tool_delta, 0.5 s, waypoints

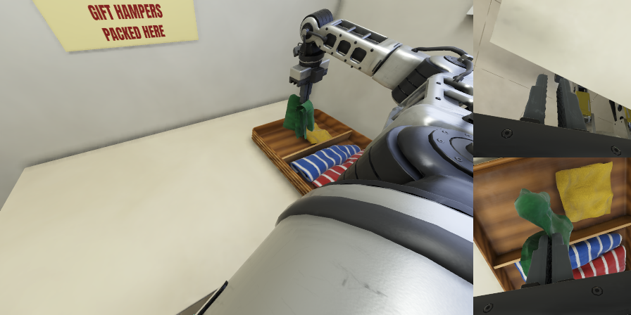R 245 261 551, 18 98 8, 88 -20 43, 3. L -427 267 -84, 0 100 -1, 75 0 66, 14. Base. Head -43 46. Camera 470, 0 72 70, 100 0 0

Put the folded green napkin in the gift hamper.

R503541534496500500497 L500500500 E500500
